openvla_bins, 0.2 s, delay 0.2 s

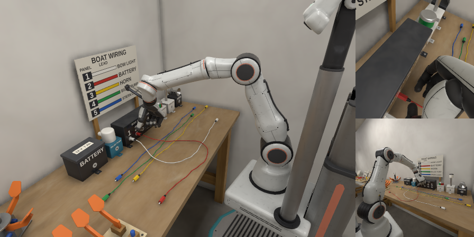R -186 64 1141, -36 90 25, 39 -10 92, 15, tips 24 41 155, 24 92 157, 9 62 105, -14 56 91, -31 57 83. Base. Camera 1459, -3 -89 -46

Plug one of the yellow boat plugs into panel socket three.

131 134 105 133 102 120 29 128 128 128 128 128 128 128 128 128 128 129 129 128 128 128 128 128 128
